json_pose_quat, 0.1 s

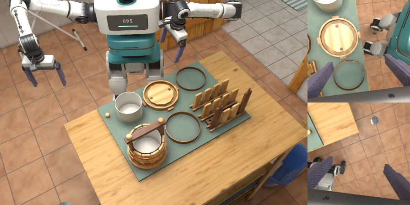R 442 -376 247, 0 0 -100, 0 -100 0, 128. L 281 205 282, -9 -18 -98, -87 -47 16, 128. Base. Camera 1320 127 1282, -58 -1 -81, 2 100 -2
{"right": {"position": [0.442, -0.376, 0.247], "rotation": [0.000, 1.000, -0.001, 0.000], "gripper": 0.128}, "left": {"position": [0.281, 0.205, 0.282], "rotation": [0.099, 0.857, -0.506, 0.007], "gripper": 0.128}, "base": [0.000, 0.000, 0.000]}

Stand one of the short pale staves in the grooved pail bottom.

{"left": {"position": [0.288, 0.222, 0.285], "rotation": [0.044, 0.852, -0.521, 0.005]}}
